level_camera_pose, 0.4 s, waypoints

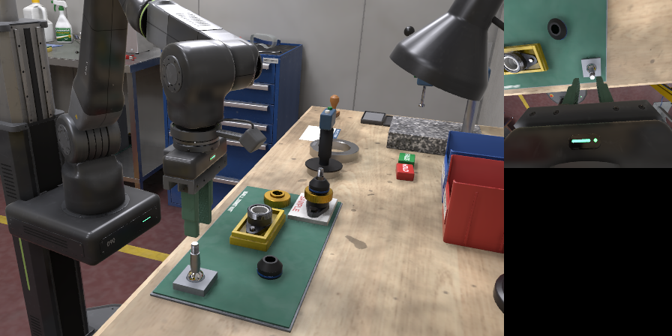R -71 345 619, 0 100 1, -34 1 -94, 32. Camera 457, 1 38 92, 100 -3 0
R482586405500600501466501406032

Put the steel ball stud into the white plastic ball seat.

R481587403500600500465500406032
